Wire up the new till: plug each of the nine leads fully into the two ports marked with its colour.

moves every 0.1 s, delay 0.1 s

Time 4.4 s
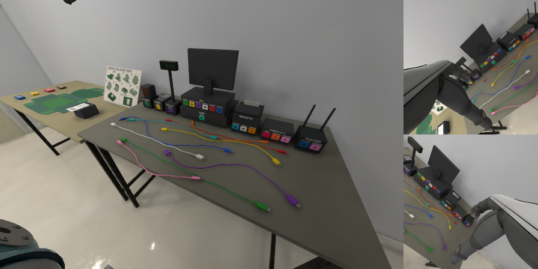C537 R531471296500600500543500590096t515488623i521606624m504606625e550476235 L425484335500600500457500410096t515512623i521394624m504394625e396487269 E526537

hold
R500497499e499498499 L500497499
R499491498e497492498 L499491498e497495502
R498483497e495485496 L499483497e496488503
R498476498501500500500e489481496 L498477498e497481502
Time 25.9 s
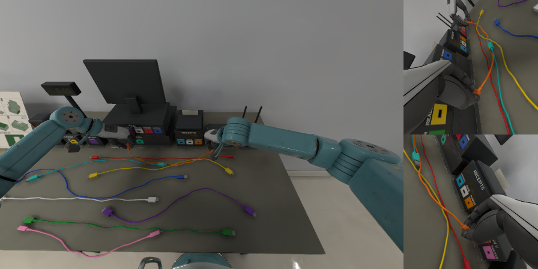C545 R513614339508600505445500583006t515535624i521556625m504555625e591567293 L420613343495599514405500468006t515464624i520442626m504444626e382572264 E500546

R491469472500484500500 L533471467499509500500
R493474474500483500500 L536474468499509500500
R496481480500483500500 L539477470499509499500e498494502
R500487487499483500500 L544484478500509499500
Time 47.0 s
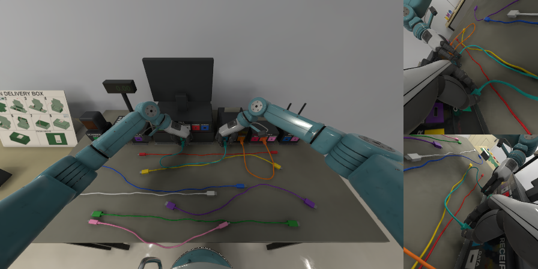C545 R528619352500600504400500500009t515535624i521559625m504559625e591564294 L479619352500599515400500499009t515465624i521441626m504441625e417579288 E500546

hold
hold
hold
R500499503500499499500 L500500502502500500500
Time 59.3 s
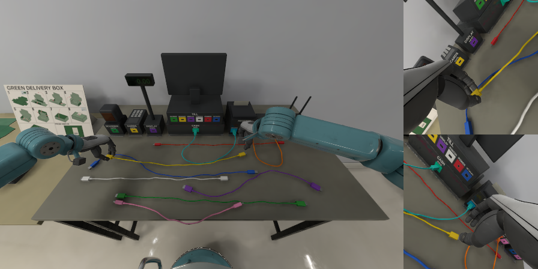C545 R545604340504600500493500600026t515526624i521567626m504567625e611558283 L403616333496600501473500404011t516467625i522441625m504442626e371564242 E500546

hold
R500500500 L500499500
R500502500
R500509501500495500500
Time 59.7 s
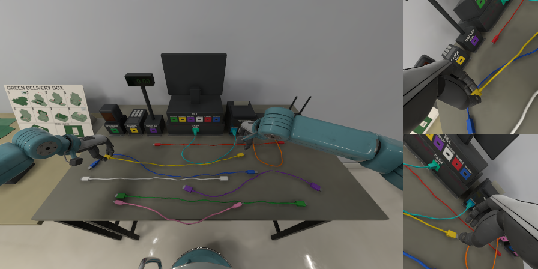C545 R545605340504600500495500600026t515526624i521567626m504567625e611558283 L402616333496600501473500404011t516467625i522441625m504442626e370564242 E500546

R501518503500490500500
R501526504500485500500
R501531505500484500500
R501532504500487500500
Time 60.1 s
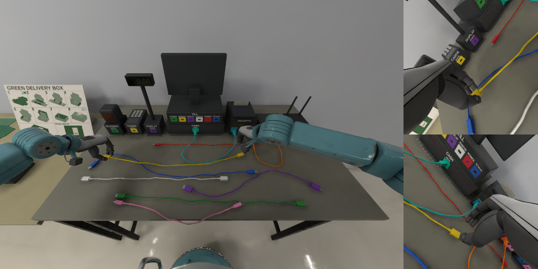C545 R545613341504600501478500598026t515526624i521567626m504567625e612561281 L402616333496600501473500404011t516467625i522441625m504442626e370564242 E500546

R500530502500492500500
R500523500500496501500
R500516500
R501508500
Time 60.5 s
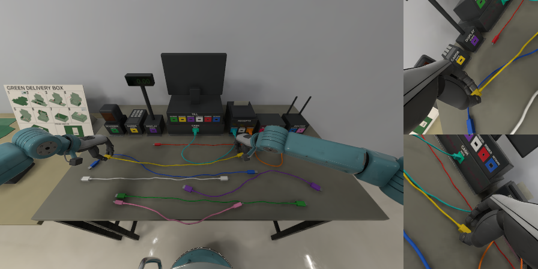C545 R545624342504600501468500595026t515526624i521567626m504567625e612565279 L402616333496600501473500404011t516467625i522441625m504442626e370564242 E500546

hold
R500502499i500501500
Lt502478492m501510495
Rt500503500i500497500m500497500
Rt500505500i500495500m500495500
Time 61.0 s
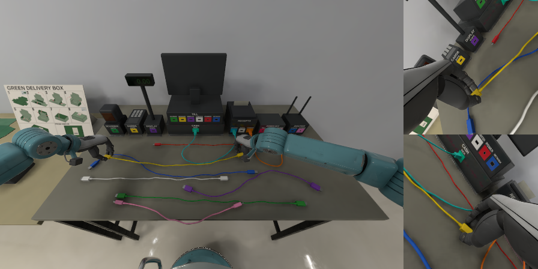C545 R545625342503600501468500595026t515527624i521567625m504567625e612566279 L402616333496600501473500404011t516467625i522441625m504443626e370564242 E500546

R500501500m500495500
Rt500505500i500494500m500495500 L500499500
Rt500504500i500494500m500495500
Rt500504500i500494500m500495500
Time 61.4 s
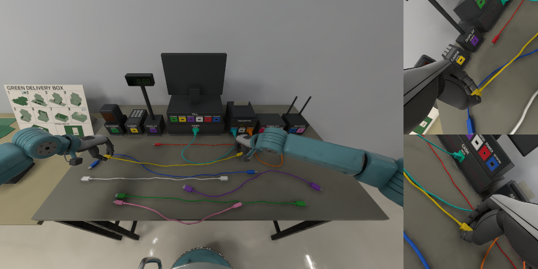C545 R545625342503600501468500595015t515532624i521562626m504561625e612566279 L402616333496600501473500404011t516468625i522441625m504443626e370564242 E500546

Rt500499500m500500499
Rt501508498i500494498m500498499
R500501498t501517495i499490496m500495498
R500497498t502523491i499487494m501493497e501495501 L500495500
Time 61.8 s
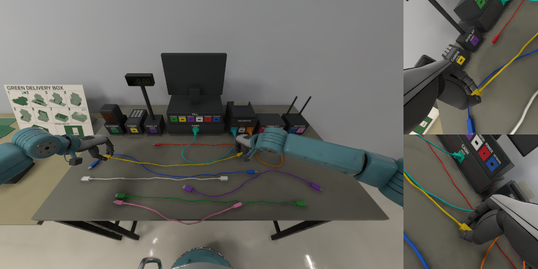C545 R545625342503600502468500595013t515532625i521559626m504560625e612566279 L402616333496600501473500404011t516468625i522441625m504443626e370564242 E500546

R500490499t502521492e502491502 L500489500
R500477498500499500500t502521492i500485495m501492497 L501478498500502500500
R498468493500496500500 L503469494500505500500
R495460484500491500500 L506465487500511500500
